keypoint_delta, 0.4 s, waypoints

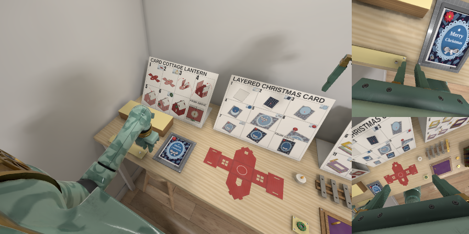R 462 241 315, 0 100 0, 79 0 -62, 110. L -129 602 386, 0 100 0, 88 0 -48, 23. Base. Head 29 46. Camera 659, 0 72 70, 100 0 0

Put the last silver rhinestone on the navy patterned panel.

R500500500 L452509506499500499499500499
